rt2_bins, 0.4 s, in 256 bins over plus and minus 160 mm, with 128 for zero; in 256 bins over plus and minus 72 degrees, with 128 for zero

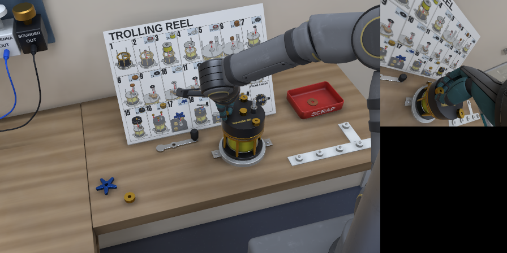R 489 136 962, 0 1 -100, 83 -56 -1, 11, tips 11 27 105, 19 51 105, 5 50 105. Base. Camera -220 350 1658, 70 -13 -70, -23 -97 -6

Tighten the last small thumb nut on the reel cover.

0 128 128 128 128 128 49 255 129 128 128 128 128 128 128 128 128 128 128 128
